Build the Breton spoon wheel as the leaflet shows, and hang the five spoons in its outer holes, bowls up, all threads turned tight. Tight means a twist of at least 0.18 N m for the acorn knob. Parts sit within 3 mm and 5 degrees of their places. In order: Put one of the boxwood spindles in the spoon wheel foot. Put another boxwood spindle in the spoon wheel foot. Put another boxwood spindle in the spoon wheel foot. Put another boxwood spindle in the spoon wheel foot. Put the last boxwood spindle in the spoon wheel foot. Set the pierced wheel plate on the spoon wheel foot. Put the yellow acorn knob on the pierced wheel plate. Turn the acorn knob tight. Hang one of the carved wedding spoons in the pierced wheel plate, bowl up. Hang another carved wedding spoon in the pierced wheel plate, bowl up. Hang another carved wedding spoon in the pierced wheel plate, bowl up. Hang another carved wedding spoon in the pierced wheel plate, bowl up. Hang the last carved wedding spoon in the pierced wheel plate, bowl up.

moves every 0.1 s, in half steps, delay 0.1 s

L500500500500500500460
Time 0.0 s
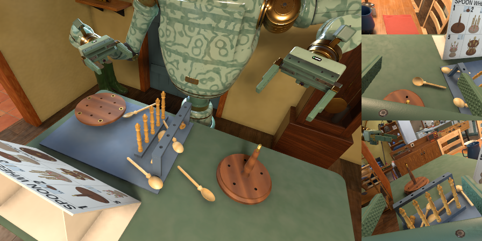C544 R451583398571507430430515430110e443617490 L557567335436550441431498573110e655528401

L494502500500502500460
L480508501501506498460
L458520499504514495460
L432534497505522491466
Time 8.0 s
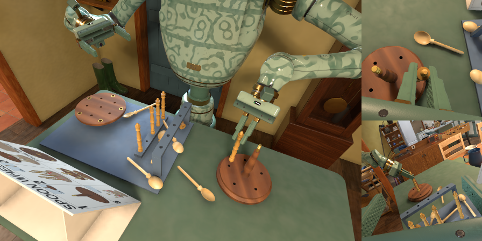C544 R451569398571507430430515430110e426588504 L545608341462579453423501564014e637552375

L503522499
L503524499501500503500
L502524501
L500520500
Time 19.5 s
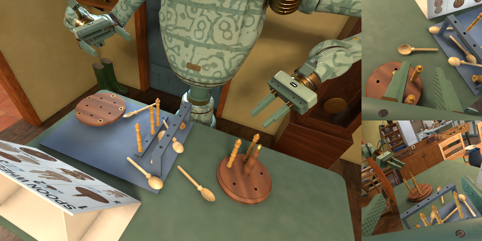C544 R451569398571507430430515430110e426588504 L550584344431566469456496590034e653533391

L430464498501500503500
L424486507501502503500
L418508517e448554441
L414528527499504502500
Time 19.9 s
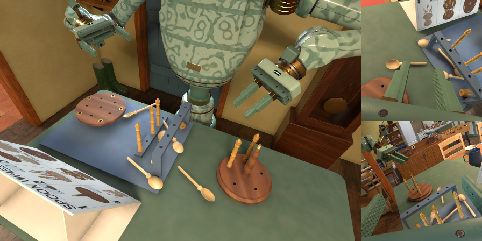C544 R451569398571507430430515430110e426588504 L536582345430565470457494590034e644544380

L410540533
L410548538500504500500
L413548541500504500500
L416550551500506500500
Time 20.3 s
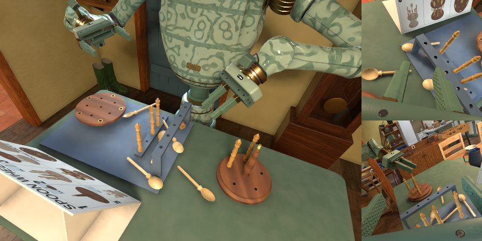C544 R451569398571507430430515430110e426588504 L517591353429565472459494591034e628559370

L423546560498508499500
L432542570497508497500
L440538577497510497500
L447534587497512497500
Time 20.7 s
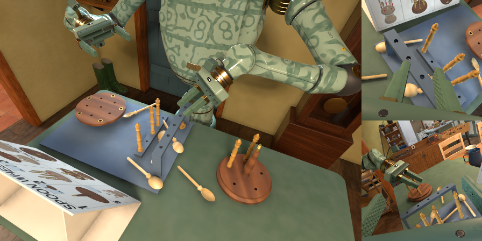C544 R451569398571507430430515430110e426588504 L502600366429566476465496593034e612572368

L453532593496512494500
L455530594496512494500
L464524576497510497500
L477516553497508497500
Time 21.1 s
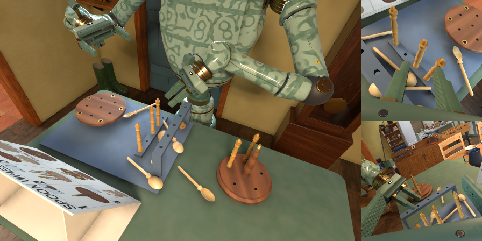C544 R451569398571507430430515430110e426588504 L492607386429567480473500596034e599583371

L490508531
L495502513
L499500504
hold
